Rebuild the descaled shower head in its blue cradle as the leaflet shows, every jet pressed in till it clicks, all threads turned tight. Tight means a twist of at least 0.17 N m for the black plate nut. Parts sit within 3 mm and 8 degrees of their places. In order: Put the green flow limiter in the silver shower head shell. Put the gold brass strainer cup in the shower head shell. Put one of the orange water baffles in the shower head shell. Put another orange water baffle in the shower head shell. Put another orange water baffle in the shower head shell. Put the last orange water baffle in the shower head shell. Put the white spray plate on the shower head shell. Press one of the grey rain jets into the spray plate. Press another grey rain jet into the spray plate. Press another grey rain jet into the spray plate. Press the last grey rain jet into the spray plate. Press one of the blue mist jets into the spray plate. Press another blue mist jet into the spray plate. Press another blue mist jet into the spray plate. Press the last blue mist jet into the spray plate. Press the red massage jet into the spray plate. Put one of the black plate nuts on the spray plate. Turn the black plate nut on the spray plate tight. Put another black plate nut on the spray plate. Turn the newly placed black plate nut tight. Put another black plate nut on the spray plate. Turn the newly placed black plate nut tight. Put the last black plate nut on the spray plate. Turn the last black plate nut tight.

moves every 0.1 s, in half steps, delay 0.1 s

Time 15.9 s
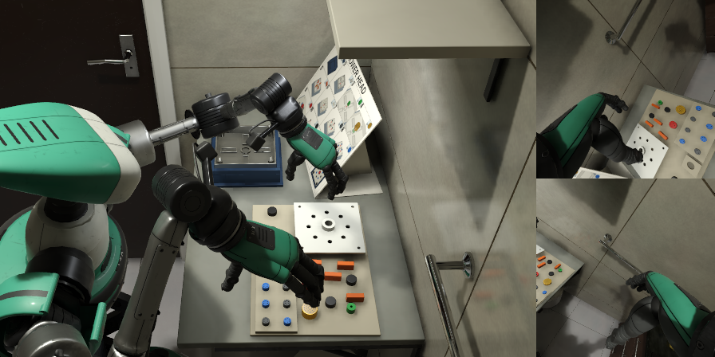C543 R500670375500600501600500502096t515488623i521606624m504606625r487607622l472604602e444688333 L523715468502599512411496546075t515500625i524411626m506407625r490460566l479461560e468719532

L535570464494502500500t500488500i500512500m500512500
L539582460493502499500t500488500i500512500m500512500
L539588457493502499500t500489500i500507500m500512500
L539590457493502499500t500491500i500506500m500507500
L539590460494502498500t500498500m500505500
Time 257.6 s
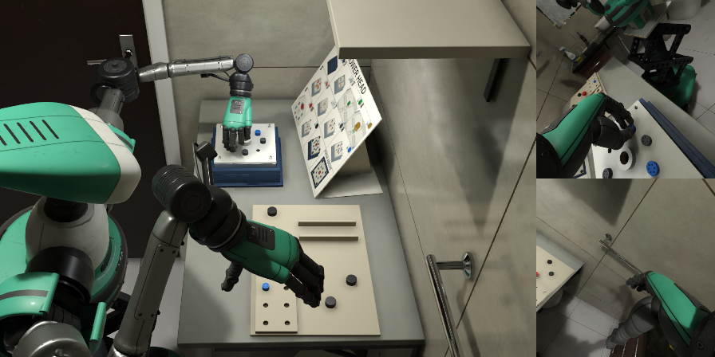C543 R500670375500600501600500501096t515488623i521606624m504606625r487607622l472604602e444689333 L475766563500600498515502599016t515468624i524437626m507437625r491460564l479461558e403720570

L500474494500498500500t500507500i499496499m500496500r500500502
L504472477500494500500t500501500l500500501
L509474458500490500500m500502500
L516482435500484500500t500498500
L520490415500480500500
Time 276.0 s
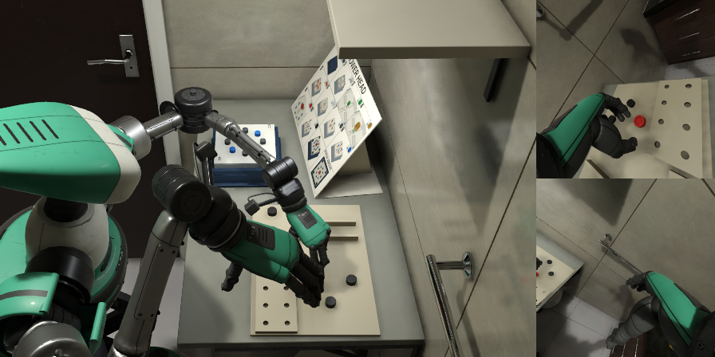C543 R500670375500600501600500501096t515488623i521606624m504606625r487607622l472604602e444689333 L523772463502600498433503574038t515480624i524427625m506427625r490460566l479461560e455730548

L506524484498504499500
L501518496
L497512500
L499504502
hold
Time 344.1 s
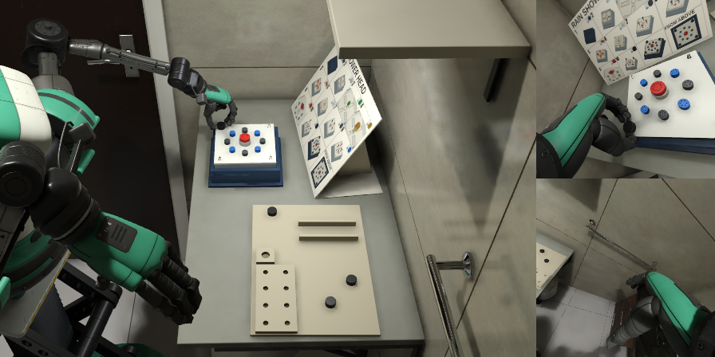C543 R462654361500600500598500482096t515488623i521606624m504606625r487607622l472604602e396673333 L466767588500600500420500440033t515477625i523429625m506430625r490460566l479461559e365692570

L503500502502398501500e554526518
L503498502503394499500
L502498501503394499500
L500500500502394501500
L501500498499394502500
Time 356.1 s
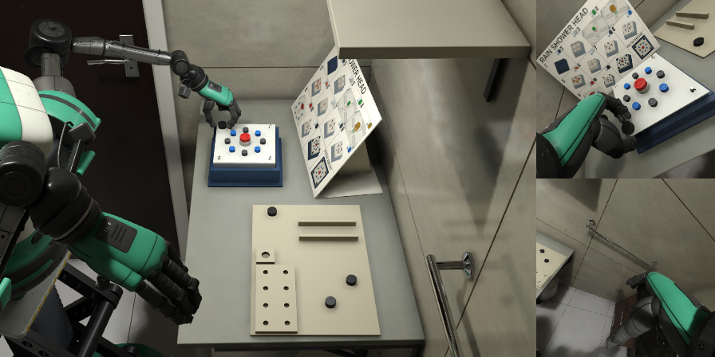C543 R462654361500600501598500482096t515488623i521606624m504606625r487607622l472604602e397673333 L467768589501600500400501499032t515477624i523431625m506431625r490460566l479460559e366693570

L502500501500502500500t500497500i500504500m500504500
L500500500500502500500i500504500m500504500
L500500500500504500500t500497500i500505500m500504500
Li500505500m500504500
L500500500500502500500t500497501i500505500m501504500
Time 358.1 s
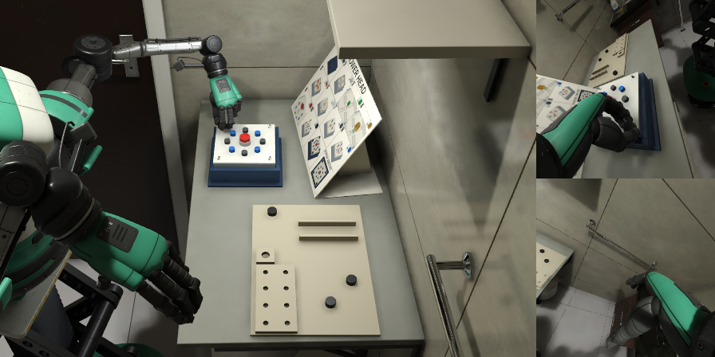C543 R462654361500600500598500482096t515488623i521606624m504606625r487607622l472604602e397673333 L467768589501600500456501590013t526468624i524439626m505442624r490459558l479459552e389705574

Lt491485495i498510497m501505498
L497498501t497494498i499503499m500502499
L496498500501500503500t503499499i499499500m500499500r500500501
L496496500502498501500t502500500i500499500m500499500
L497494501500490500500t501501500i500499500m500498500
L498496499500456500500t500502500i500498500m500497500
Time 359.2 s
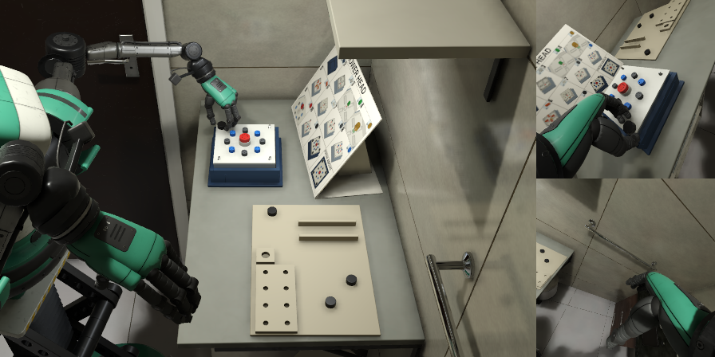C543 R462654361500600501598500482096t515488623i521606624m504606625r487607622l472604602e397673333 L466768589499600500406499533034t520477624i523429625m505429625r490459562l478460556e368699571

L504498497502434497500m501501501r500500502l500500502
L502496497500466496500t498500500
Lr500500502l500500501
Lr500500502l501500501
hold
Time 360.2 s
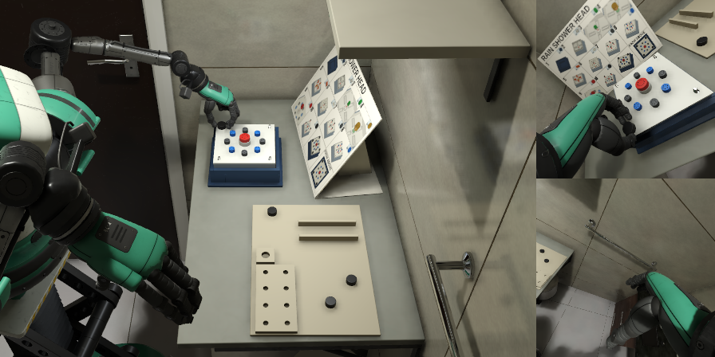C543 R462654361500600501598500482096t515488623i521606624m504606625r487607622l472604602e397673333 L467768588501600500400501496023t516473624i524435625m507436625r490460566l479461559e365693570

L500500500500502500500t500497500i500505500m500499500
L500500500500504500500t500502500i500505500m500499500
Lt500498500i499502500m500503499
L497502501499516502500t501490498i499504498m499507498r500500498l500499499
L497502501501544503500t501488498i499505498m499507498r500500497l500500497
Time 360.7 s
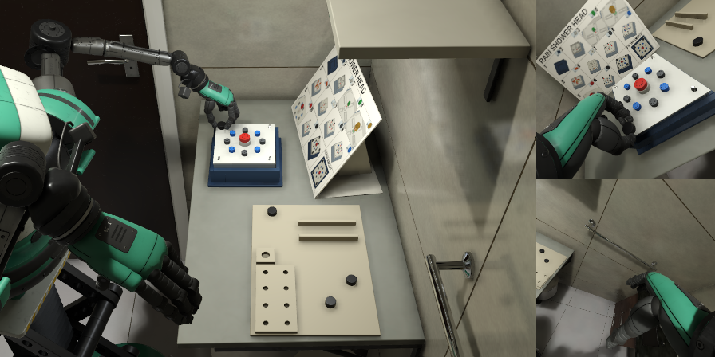C543 R462654361500600501598500482096t515488623i521606624m504606625r487607622l472604602e397673333 L467768588501600500400501500020t515473624i524439626m507437625r490460566l479461559e366694570

L499502502499566502500t501488496i499507497m500507497
L500500500498574499500t499486496i498508498m500508497r500500497l501500497
L500500500498576499500t498484495i498509497m500509497r500500497
L500500500500576500500t497484495l501499498
L500500500501576503500t495482494i499511496m500507497r499500497l500500498
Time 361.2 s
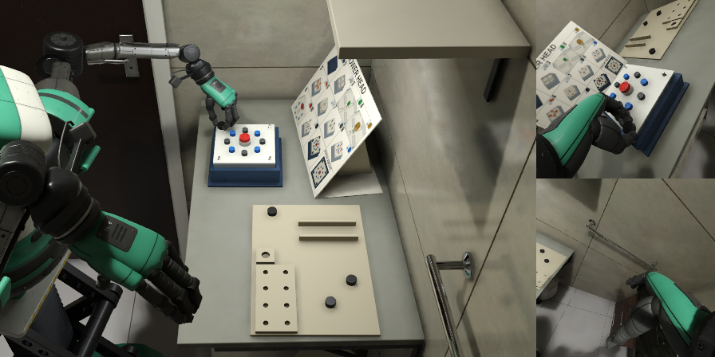C543 R462654361500600500598500482096t515488623i521606624m504606625r487607622l472604602e397673333 L467768589501600499418501557015t521470624i523439625m506440625r491460561l479461555e376704573

L498500499501578503500t492480493i499512496m500507497l500500498
L498500499500564500500t489479492i499513495m500507496r500499497l500500498
L498500499500534500500t487480492r500499498l500499498
Lt487480492
hold
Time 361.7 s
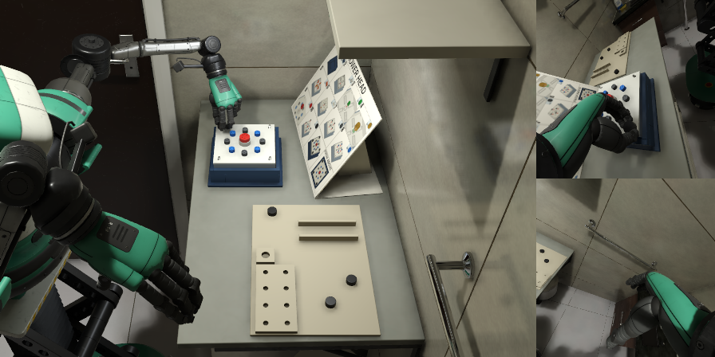C543 R462654361500600500598500482096t515488623i521606624m504606625r487607622l472604602e397673333 L467768589501600499454501589014t524469624i524439625m505442624r490459557l479460552e388705574

Lt485480492i498512496m501506497r500499499l500499499
Lt493489497i499507498m501503498
Lt500499500i500501500m500501500r500500501l500501500
L498498499502500501500t501500500i500499500m500499500r500501501l500501501
L497498498502498501500t500501500i500498500m500498500
L496498500500494500500t499501500i500498500m500497500
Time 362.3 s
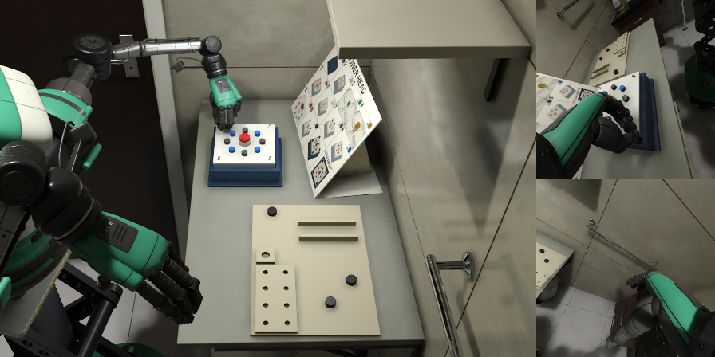C543 R462654361500600500598500482096t515488623i521606624m504606625r487607622l472604602e397673333 L467768589500600500454500589017t524471624i524437625m505441624r490459558l478460552e388705574

L497498501500486500500t499502500i500497500m500497500
L498492499500484500500t497508500i500492500m500488500r500500502l501500502
L498480499500490500500t495508500i500491500m501485500l501502503
L502470497500494500500t494506500r500501506l501501505
L506458490500492500500t495502500i499497500m501496501
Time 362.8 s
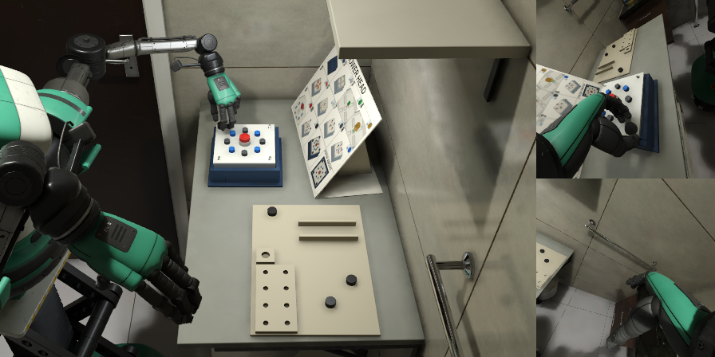C543 R462654361500600501598500482096t515488623i521606624m504606625r487607622l472604602e397673333 L467764589500600499446501584037t519479624i524428625m506426624r490460561l479461555e384704574

L513458477500486500500t496501500m501501501r500501503l500500502e482500499
L520468463500476500500r500500502l500500502e478502499
L526482453500470500500m500501500e476500498
L525492450500468500500r500500502e476498498
L524502449500468500500r500499501l500500501
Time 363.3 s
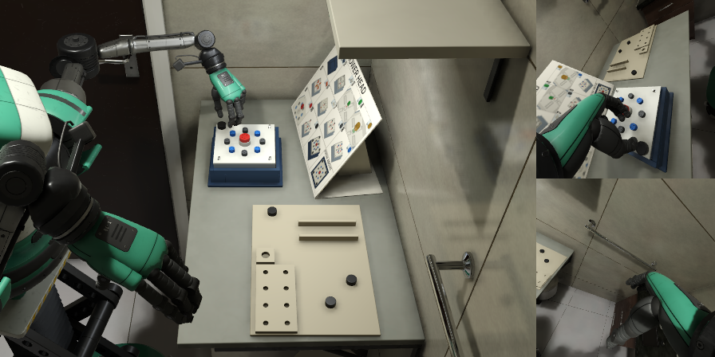C543 R462654361500600500598500482096t515488623i521606624m504606625r487607622l472604602e397673333 L472758579500600500429500571038t515480624i523427625m506427625r490460565l479461559e379704573

L525504450501468498500
L526504448501468498500
L526506448499468497500
L525508450498466499500
L525508450500466500500
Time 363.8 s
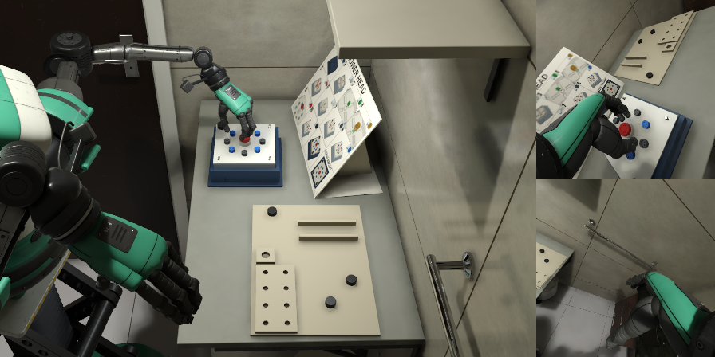C543 R462654361500600501598500482096t515488623i521606624m504606625r487607622l472604602e396673333 L479759565501600500411501546038t515480624i523427625m506427625r491459566l478461559e376701573

L526508448499468497500
L526510448499468497500
L526510448499468497500
L526512448500468500500
L526512448500466500500
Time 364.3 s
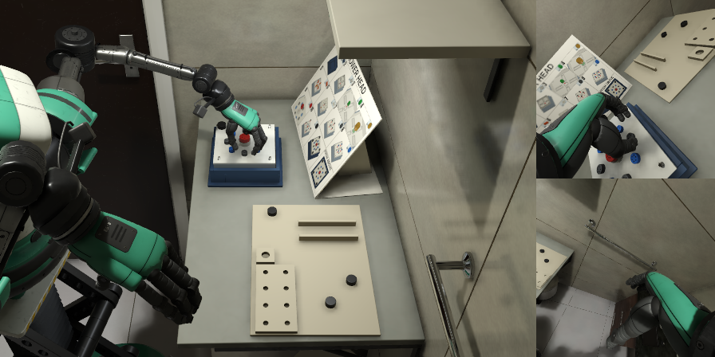C543 R462654361500600500598500482096t515488623i521606624m504606625r487607622l472604602e396673333 L486762551502600500402502519038t515480624i523427625m506427625r491459566l478461559e381698573

L528514449500466500500
L528514449501466498500
L526514448501468498500
L525514450499468497500
L525516450499466497500
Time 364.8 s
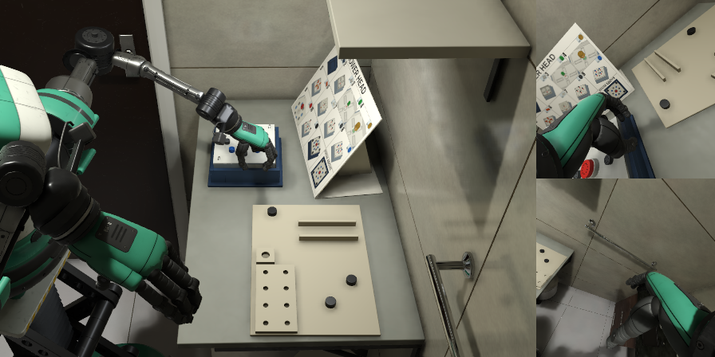C543 R462654361500600500598500482096t515488623i521606624m504606625r487607622l472604602e396673333 L493766538502600500401502489038t515480624i523427625m506427625r491459566l478461559e393701573

L526518448500466500500
L526520448500468500500
L528522449501468498500
L525526450501468498500
L523528455500470500500
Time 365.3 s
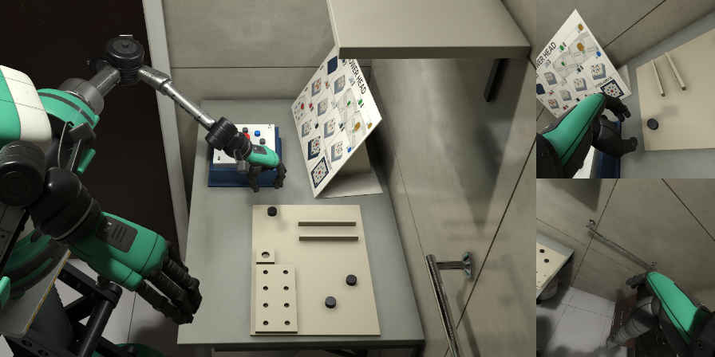C543 R462654361500600500598500482096t515488623i521606624m504606625r487607622l472604602e396673333 L500772524503600501409503460038t515480624i523427625m506427625r491459566l478461559e412707569

L517532466500478500500
L510532478500486500500
L503524490
L501516498
hold
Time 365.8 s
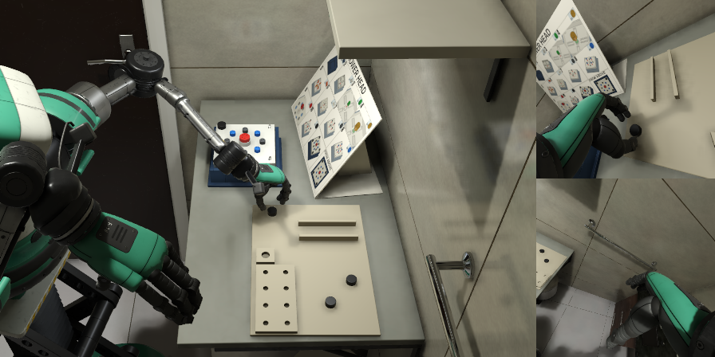C543 R462654361500600500598500482096t515488623i521606624m504606625r487607622l472604602e396673333 L503779519502600501414502449038t515480624i523427625m506427625r491459566l478461559e421711565

hold
hold
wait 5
Re506506506 L498506499t500498500i500501500m500502500e500510500
L498512499502500501500t500497500
L498518499t500492499i500503500m500504499r500500498l500499499
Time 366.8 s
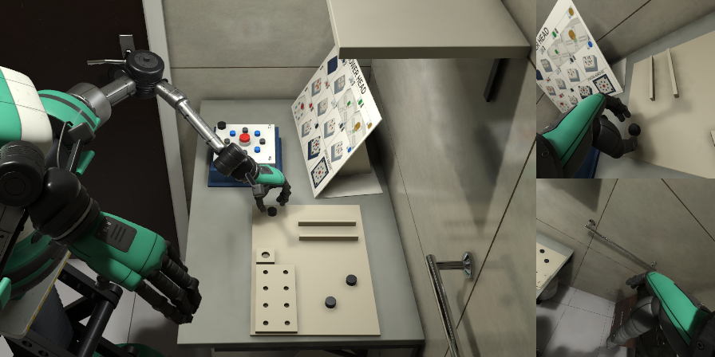C543 R462655361500600501598500482096t515488623i521606624m504606625r487607622l472604602e397674333 L502781519502600502414502449036t515479624i523428625m506428625r491459566l478461559e421712565

L503516499t500499500i501500500m500501500r500500501l501500500
L497520501i500501500
L497516501l500500501
L500508500m500499500
L502504501
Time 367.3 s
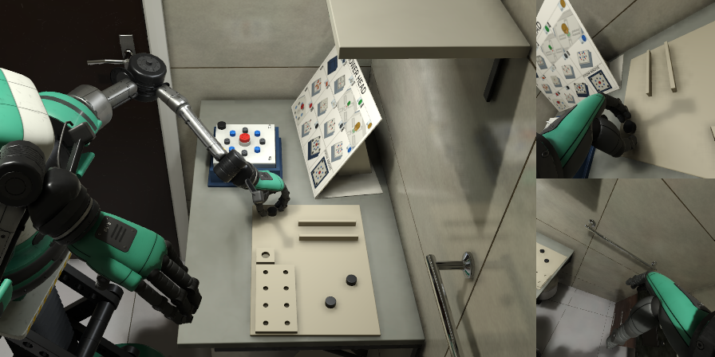C543 R462654361500600501598500482096t515488623i521606624m504606625r487607622l472604602e397673333 L503785519502600502414502449033t515477624i523429625m506429625r491459566l479461560e422713564

hold
Li500499500
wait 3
L500500500t500498500i500502500m500503500
L500500500500502500500t500496500i500504500m500505500
L500500500500500500500t500496500
Lt500496500i500504500m500505500
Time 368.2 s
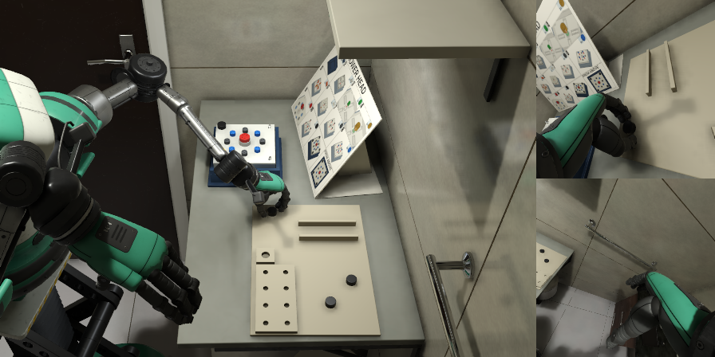C543 R462654361500600501598500482096t515488623i521606624m504606625r487607622l472604602e397673333 L503785519502600502413503450029t515475624i523431625m506432625r491459566l478461560e422713564

Lt500496500i500504500m500505500
L500500500500502500500i500504500m500505500
L500500500501500498500t500496500i500504500m500505500
Lt500501500i500504500m500500499
Li500504500m500499500
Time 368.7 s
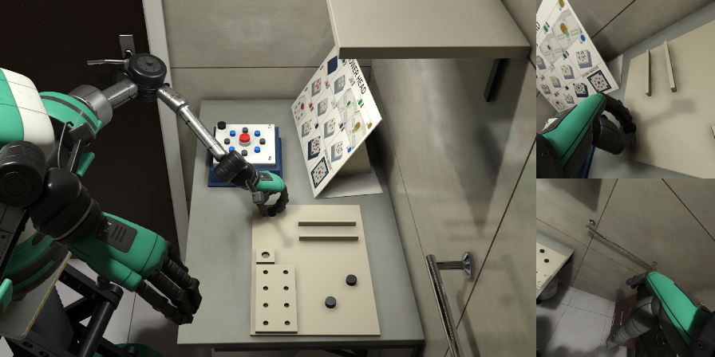C543 R462654361500600501598500482096t515488623i521606624m504606625r487607622l472604602e397673333 L503785519503600502414503450020t515472625i524437625m506438626r491459566l478461560e422713564

L498500499499502502500t500497499i500501500m500502499
Lt500491498i500502499m500505499r500500498l500500499
L500496500500500500500t501490498r499500497l501500497
L500488500t500492499
L500478500t501492498i499504499m500505498r500500497l501499497
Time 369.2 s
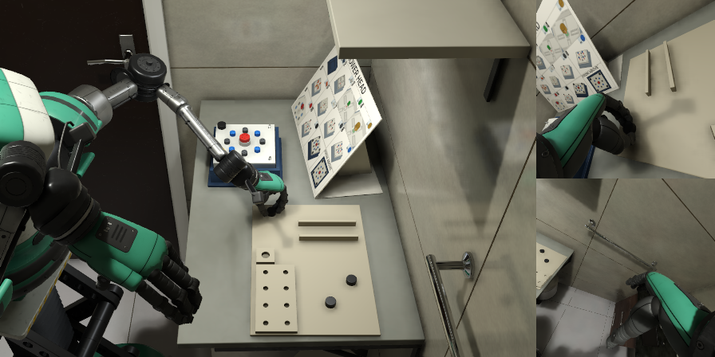C543 R462654361500600501598500482096t515488623i521606624m504606625r487607622l472604602e397673333 L503784519502600502413503450018t515470624i524437625m506438625r490459564l479461558e422713564

L500466509t501491498i499505499m500506498r500500497
L499456518l500500498
L498452536500498500500t500490498r500500497l500500498
L500450553t500490497i499505498l500500498
L500450571r500499497l500499498
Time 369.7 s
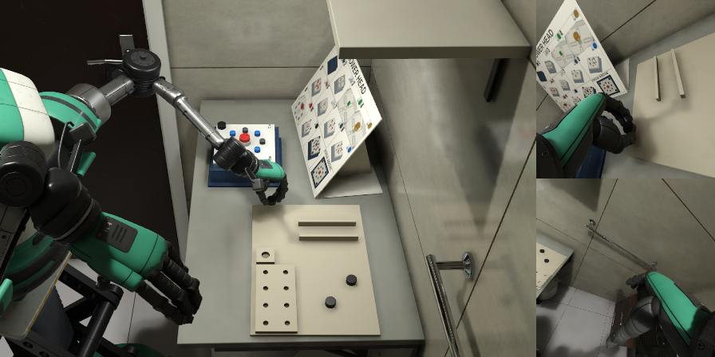C543 R462654361500600501598500482096t515488623i521606624m504606625r487607622l472604602e397673333 L503774525502600502414503449017t516470624i524438625m507439625r490460560l479460554e416709568

L498452581t501489497r500499497l500499498
L497458583l500499498
L498462579498498499500r500499498
L498472570
L500480562
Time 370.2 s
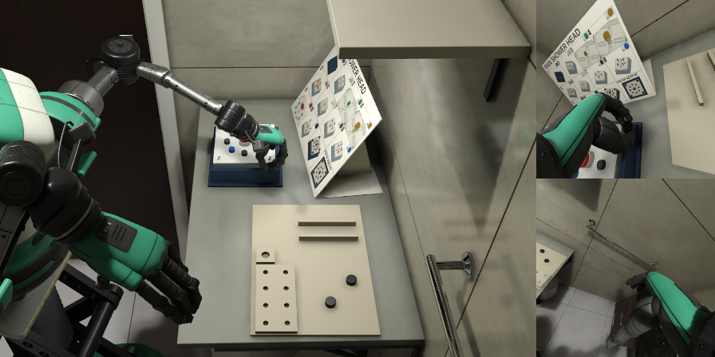C543 R462654361500600501598500482096t515488623i521606624m504606625r487607622l472604602e397673333 L502763545503600501414503449017t516470624i524438625m507439625r490458557l478459552e403704572

L499496547
L498508536
L499512518
L499512506
L500508500
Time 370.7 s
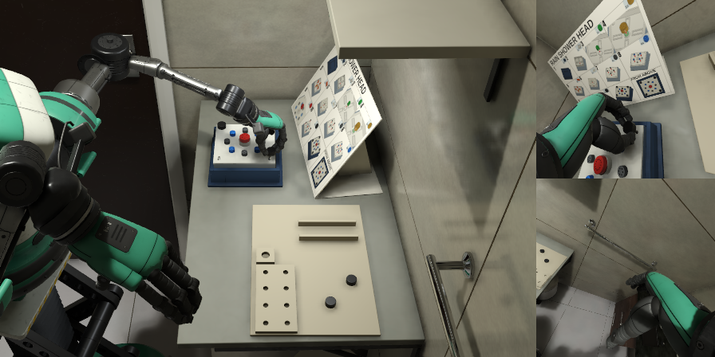C543 R462654361500600501598500482096t515488623i521606624m504606625r487607622l472604602e397673333 L502763555503600501414503449017t516470624i524438625m507439625r490458556l478459551e400703572

L500504500
hold
Lm499506497r499499499l500499499
hold
hold
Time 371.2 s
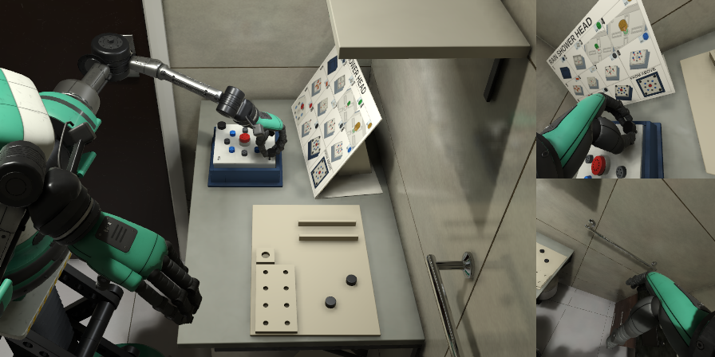C543 R462654361500600501598500482096t515488623i521606624m504606625r487607622l472604602e397673333 L502764555503600501414503448017t516470624i524438625m506439625r490458556l478458551e400703572

hold
hold
L499506497
L497510496t500488497
L497512496i499505499m500506498
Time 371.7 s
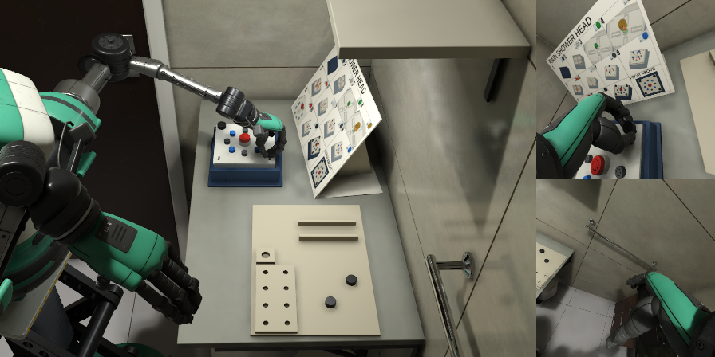C543 R462654361500600501598500482096t515488623i521606624m504606625r487607622l472604602e397673333 L502765554503600501414503448017t516470624i524438625m506439625r489457555l478458551e401704572

L498510499
L500510500
L500508500i499506498m500507497
L500506500t500487496
hold
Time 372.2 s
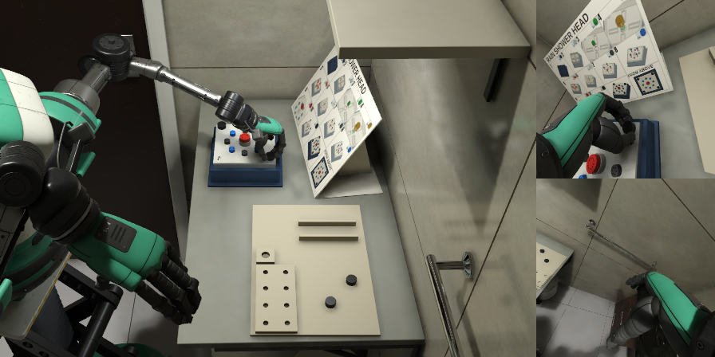C543 R462654361500600501598500482096t515488623i521606624m504606625r487607622l472604602e397673333 L502767554503600501414503448016t515470624i524439625m506440625r489457555l478458551e401704572

hold
L500504500
L500502500
L503502499
L504502500
L504502497
L500502496
L497502496
L495502497
